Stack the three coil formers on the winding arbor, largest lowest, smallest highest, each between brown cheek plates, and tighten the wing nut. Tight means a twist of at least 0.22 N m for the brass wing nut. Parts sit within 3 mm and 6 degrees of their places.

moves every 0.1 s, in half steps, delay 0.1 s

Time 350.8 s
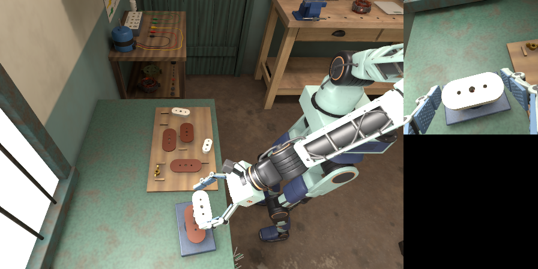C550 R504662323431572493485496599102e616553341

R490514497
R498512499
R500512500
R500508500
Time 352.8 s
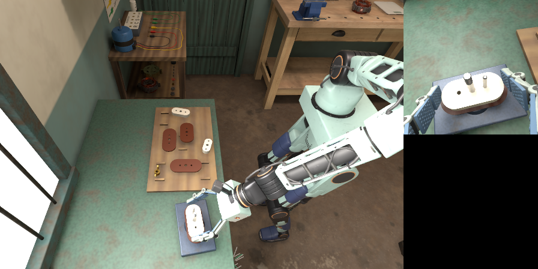C550 R500683322430571492484495599102e608568333

hold
hold
R500502500500502500518
hold
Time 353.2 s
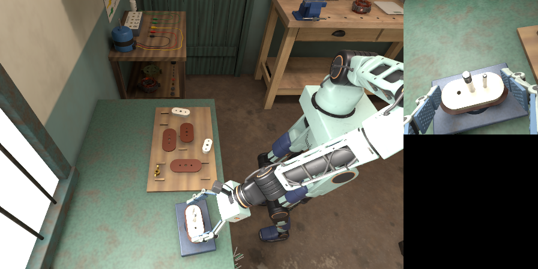C550 R500684322430571492484496599102e607569332

hold
hold
R500500500
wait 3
R503492500
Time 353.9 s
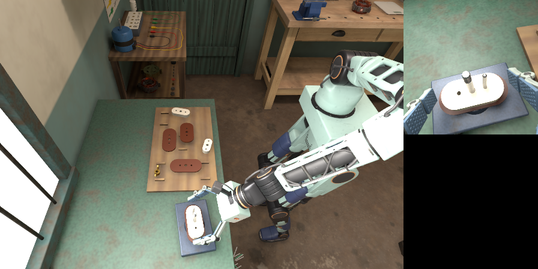C550 R500684322430571493485496599120e608570332

R509480502
R519462503
R526446506500500500497
R530430520
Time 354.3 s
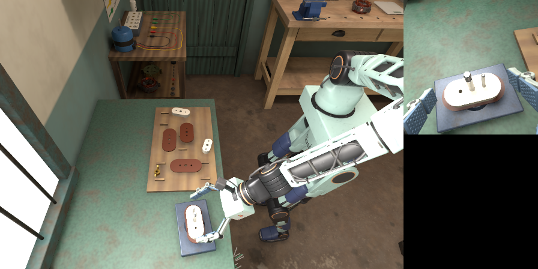C550 R503678322430571492485496599120e611566334

R529430540499502502491
R513460568499506504500e514456527
R496496593499510507489e483482514
R483518602498510509500e459500505
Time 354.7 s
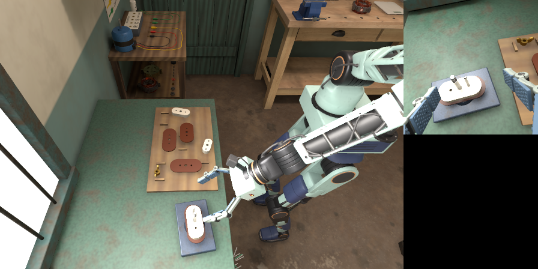C550 R507667334429570494487496599107e617554340

R480524606496510507488e448510501
R481528604498510506500e440516500
R481528601499510507489e438522500
R481528601499510507500e436530499
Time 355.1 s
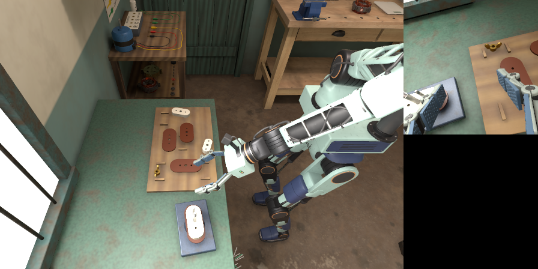C550 R503673356424565498495498600090e606555341

R482526597496508507493e432534501
R485524581498508506500e441534503
R488518565499506504500
R491512545500504503500
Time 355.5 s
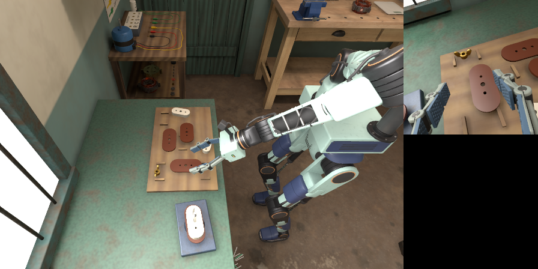C550 R499678376421561501501499600079e591562342

R495508527
R498502512500502500500
R499500504500502500497
hold
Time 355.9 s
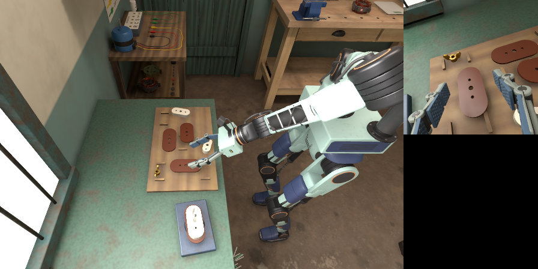C550 R498679381420560502503500600079e586565342

hold
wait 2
R496506499
R490514497
R480526493499498502500
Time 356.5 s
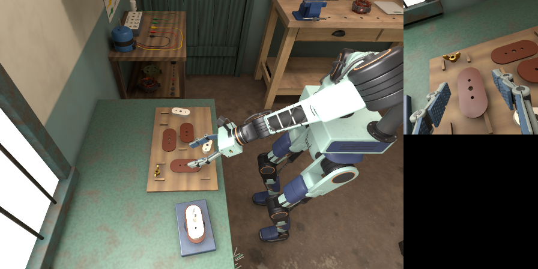C550 R498680381420560503503500600076e586565342

R472536493
R475542492
R484544494500500503500
R493534496
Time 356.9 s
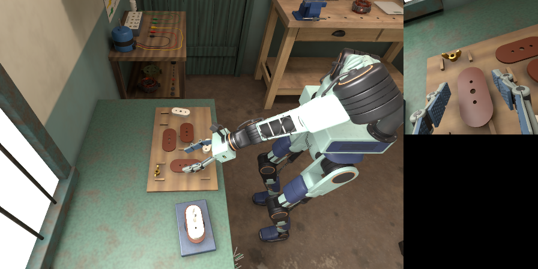C550 R493687380420560502502500600076e581574340

R497520500
R500510500
hold
hold
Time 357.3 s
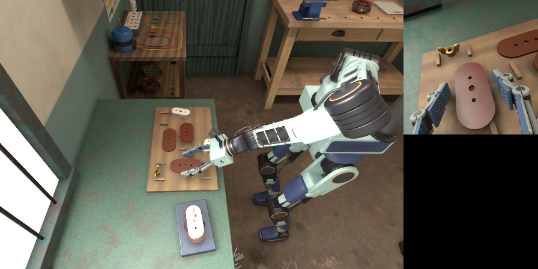C550 R492693379419559502502500600076e580580338

R500498500500500500469
hold
hold
hold
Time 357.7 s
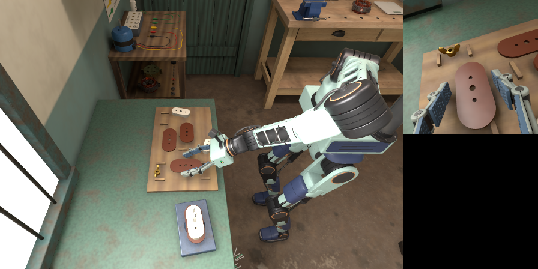C550 R492692379419559502502500600070e580580338

hold
hold
hold
hold
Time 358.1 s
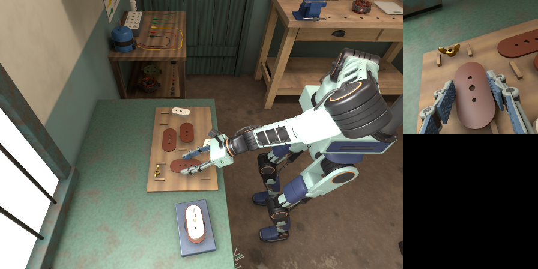C550 R492692379419559502502500600057e580580338

R500490500
R500478500
R501458498501496498500
R502440494500492500500e507432526
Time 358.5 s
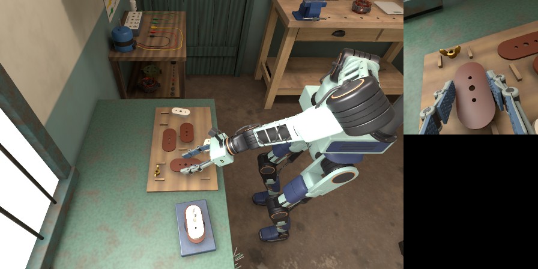C550 R492690379419559502502500600056e581578339

R504430485498482499500e502420538
R506434477497472500500e498430540
R507454472499464502500e487454538
R509480471499462502500
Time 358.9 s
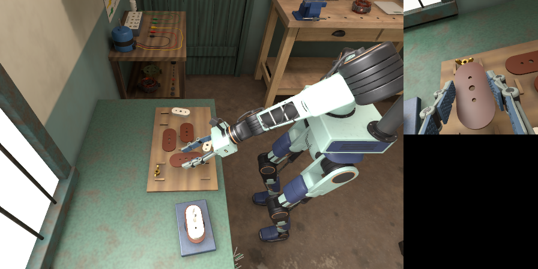C550 R492678377420559494492500600056e582562346

R510490469497462500500
R510492469497460500500
R511492471497460500500
R511494471497460500500
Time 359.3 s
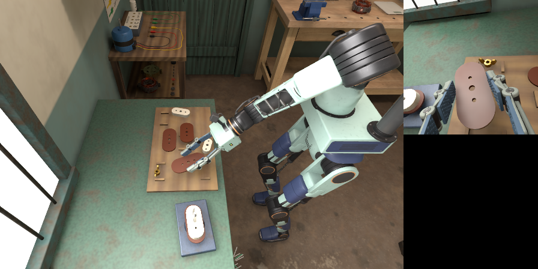C550 R495672370425558468461500592056e576559352

R509492471496462502500
R509492471497460500500
R511492471496460499500
R511492471497460500500
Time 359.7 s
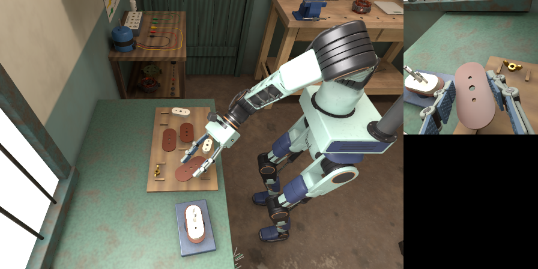C550 R497670364437557447436501577056e570560357

R510492472497462500500
R511492471497462500500
R511492471497460500500
R510492472497462500500
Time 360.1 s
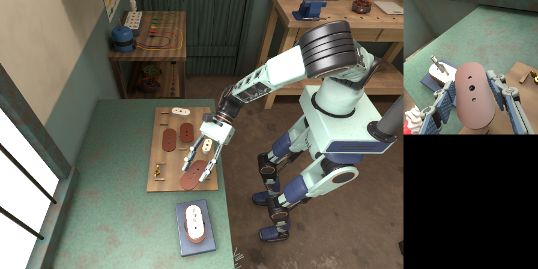C550 R500669357456556430416501554056e564562361

R510490472496462499500
R512490473496462499500e481522505
R512492473498462499500
R511492471497462500500
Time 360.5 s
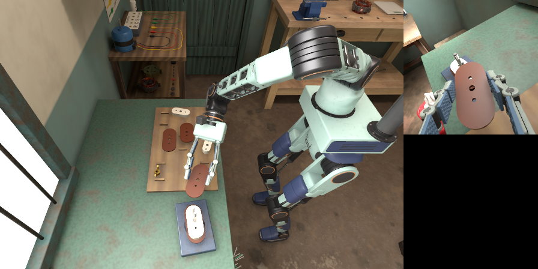C550 R502667352475555420405502531056e560566363

R510490472497462500500
R510490475497464500500
R509494479498470499500
R507494482498476499500
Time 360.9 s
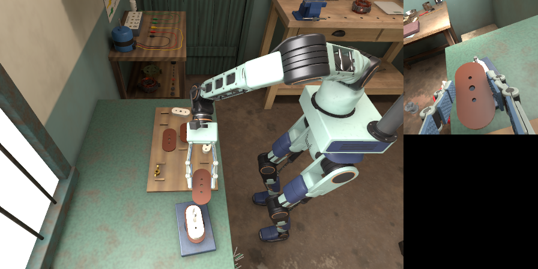C550 R505665346503554416400503499056e557570364

R506496487497482500500
R504498493497490500500
hold
hold
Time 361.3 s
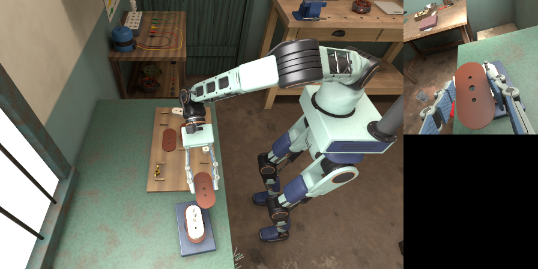C550 R506664343515553417401503484056e555573364

R500500500500500500500
hold
R498500499
R495498491
R492500478
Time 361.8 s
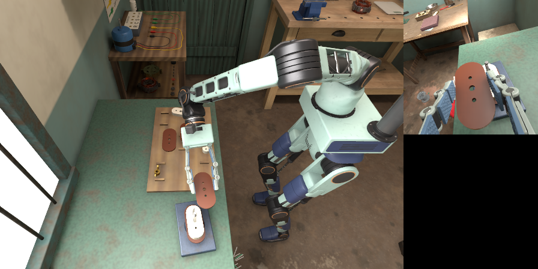C550 R506664342515553417401503484056e555573365

R486500460502498501500e508508484
R479500444e509512479
R476502436500500503500
R476504441500500503500
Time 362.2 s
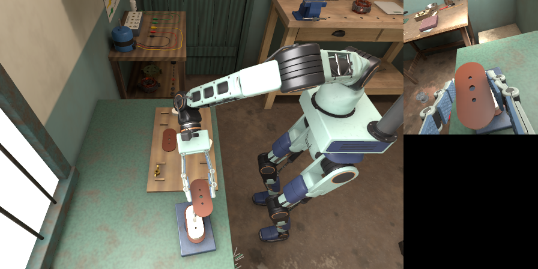C550 R503664334516554417402503482056e556575362

R485510462
R493516481
R498516493
R500512500
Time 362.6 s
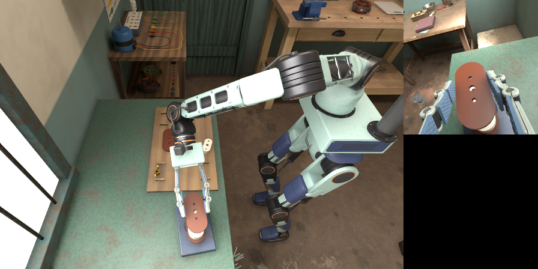C550 R499666325516554418402502482056e556577360

R500510500
R500508500
hold
hold
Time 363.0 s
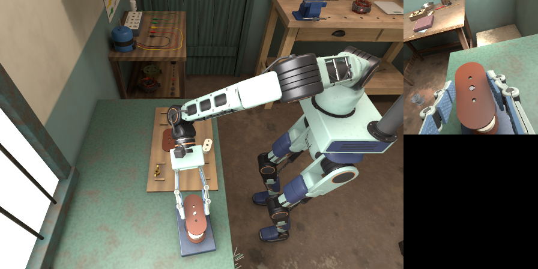C550 R499668325516554417402502483056e556579360

hold
R500500500
R500502500
R500506500
R500510500
R500514500
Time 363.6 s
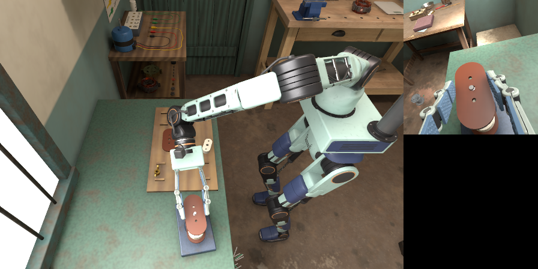C550 R499669325516554417402502482056e555579360

R501518498
R500520500
R500528500
R500540500
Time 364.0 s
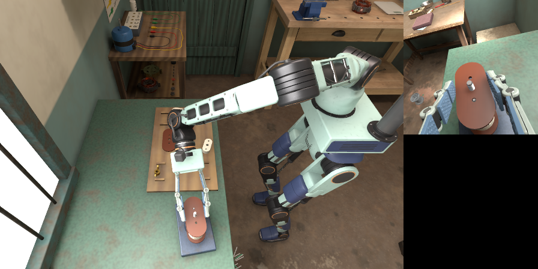C550 R499673325516554417402502482056e554582360

R500540500
R500532500
R500520500
R500512500502502501500e504510493
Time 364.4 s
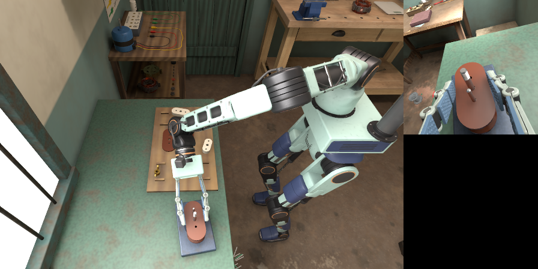C550 R499681325516554417402502482056e552587361

R500506500
hold
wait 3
R502502501
hold
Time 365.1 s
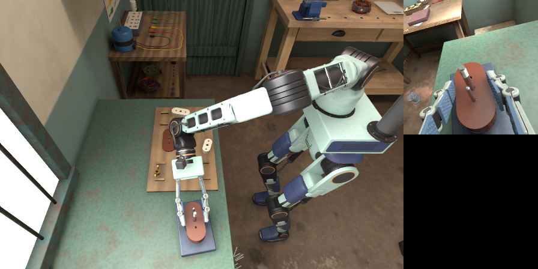C550 R499682325515554417401501483056e553589360

hold
hold
R500502500500498500518
hold
hold
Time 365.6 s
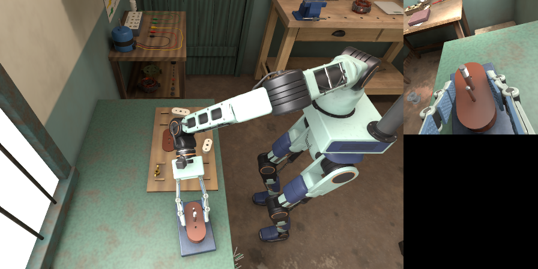C550 R499682325515554417402501483056e552589360

R501500498
hold
hold
hold
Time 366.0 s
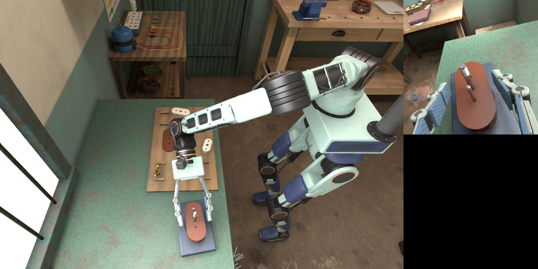C550 R499682325516554417402501482075e552589360

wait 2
R499490504
R497480510
R496462520
R493444530500502500500
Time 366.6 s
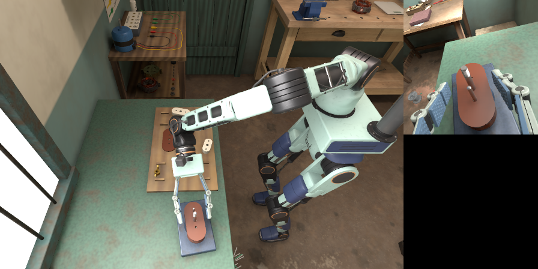C550 R499679326515554417402501482075e553588360

R490432549500508500500
R491434568501514498500
R493460577503524500500e508454515
R492486579502534501497e507468511
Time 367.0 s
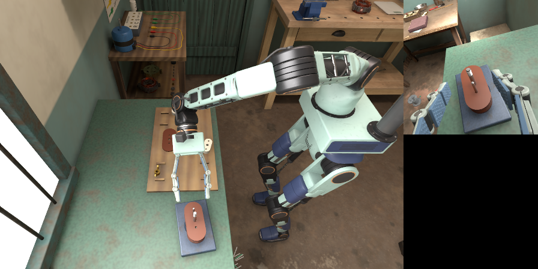C550 R497666339508555417400501491075e554576364

R493504577500536500500
R493510580501538498496
R495512579503538500500
R494510576503536500500
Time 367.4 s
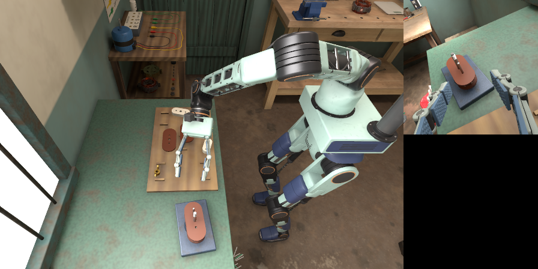C550 R496667357484555418402501520071e554570367

R494510576504536498500e497492510
R493512580504538498500e498494509
R495512579503538500497e495494512
R494510576503538500500e494494516
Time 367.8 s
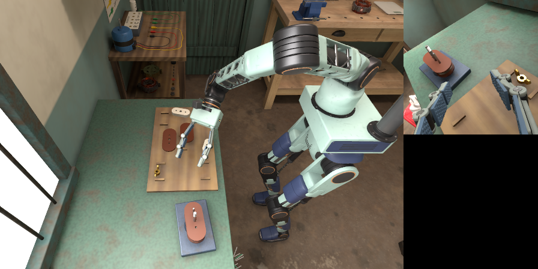C550 R495669374462557427412501547069e554568370

R493510577503540500500e494498513
R494510576501538498500
R495512579501538498500
R495512579503538500497
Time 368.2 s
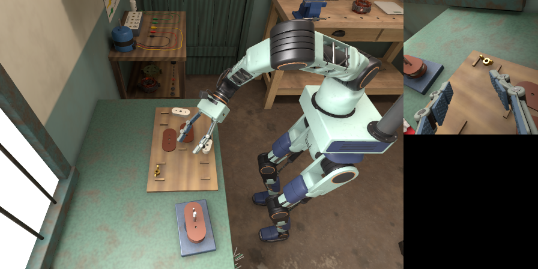C550 R494671391442557442429501571068e552567373

R495512579504538498500
R495510579503538497500
R495510579501538498500
R496510580503540500500
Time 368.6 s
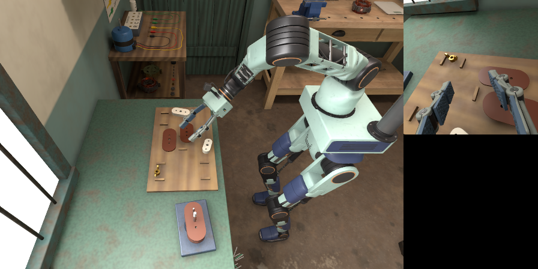C550 R492673409429559461453501588065e550567377

R496510577503538500500
R496512577501538498496
R496512580503540497500
R496510580503540497500
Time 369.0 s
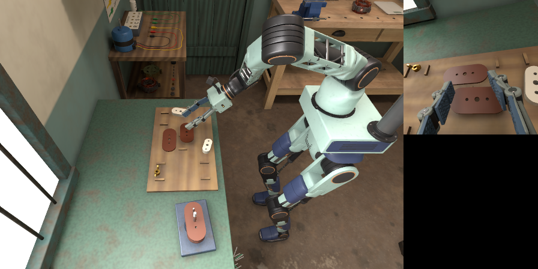C550 R492676426421559484481501598061e548568380

R496510577501538498500
R497510576503536500500
R498508566503532500500
R498506553501528498500
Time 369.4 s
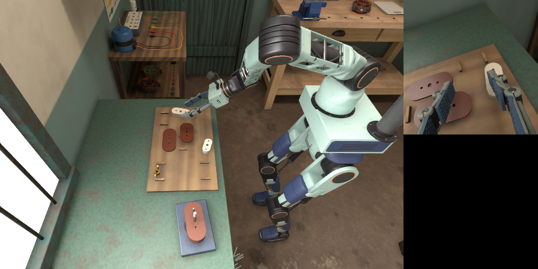C550 R491678443420560506508500600061e547569382

R499506536501520498500
R499504520501512498500
R498502509
hold
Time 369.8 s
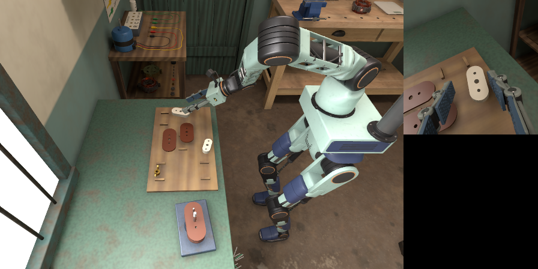C550 R491679450423561517521500598061e547570382

hold
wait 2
R496504502
R488510505
R475522511
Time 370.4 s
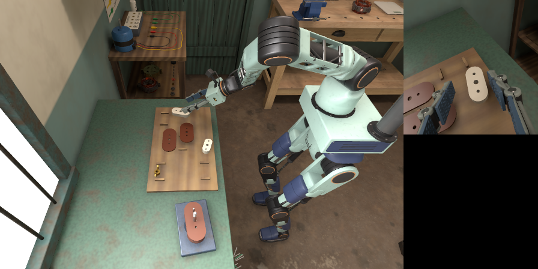C550 R490679450423561517521500598061e547570382

R469530513499498502497
R470538511
R481540507
R490532502
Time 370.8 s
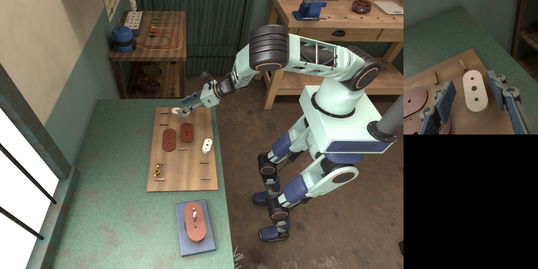C550 R484686453422561516520500598058e543577385

R496520502
hold
R500502500
hold
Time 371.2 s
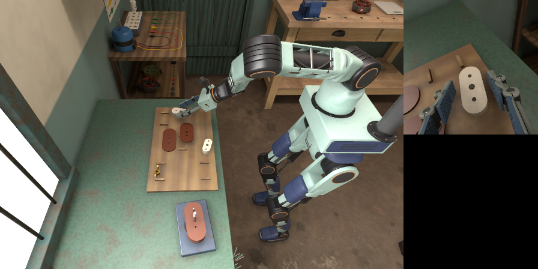C550 R483691453422561516520500598058e541582385

R500500500500500500469
hold
hold
hold
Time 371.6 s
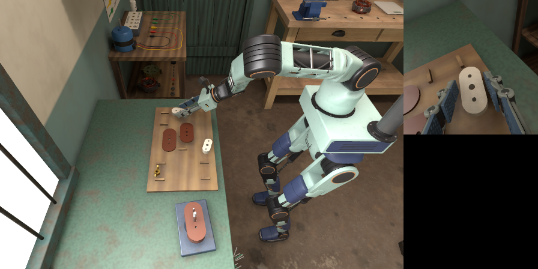C550 R483691453422561516520500598041e541582385

hold
hold
hold
hold
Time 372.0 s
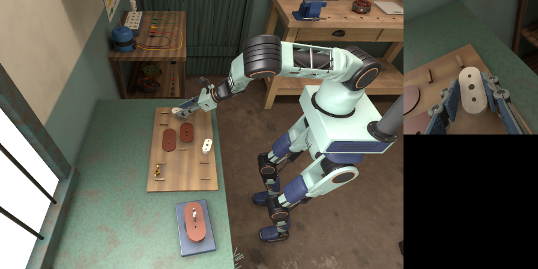C550 R483691453422561516520500598039e541582385

R500490500
R501478498
R501460496500498500500
R500444490500494500500
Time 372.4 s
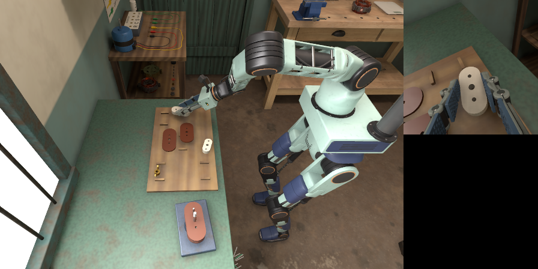C550 R483688453422561515520500598039e542580385

R504432470500484500500
R508432450500476500500
R510452435500468500500
R512476429500464500500
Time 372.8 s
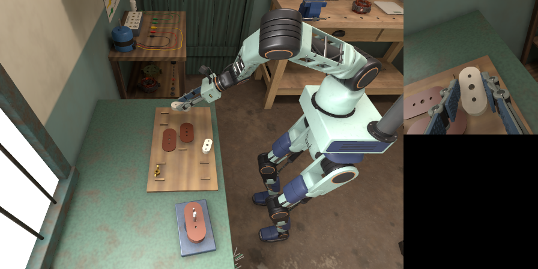C550 R484675447421561507509500600039e547567384

R512488426499462502500
R513492425497462500500
R514494423498462499500
R514492423498462499500
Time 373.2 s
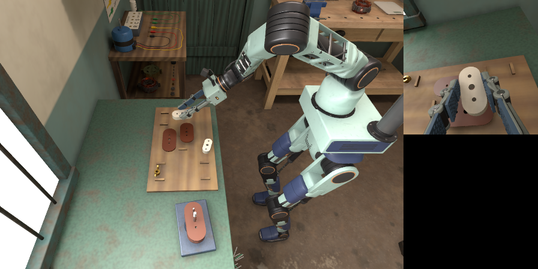C550 R487671429422561483479500598039e550563383

R514492423500460500500
R514492423500460500500
R513492425498462499500
R514492426498462499500
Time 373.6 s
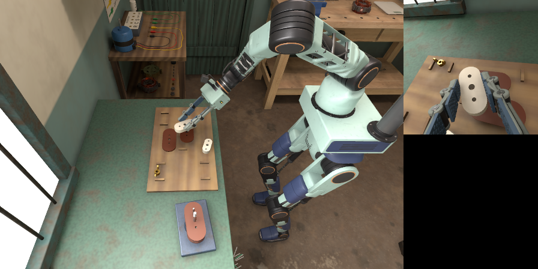C550 R490669414429561465455499589039e552561381

R514492426499462502500
R514492426499464502500
R514492426498464499500e507502482
R514492426498462499500e507502482
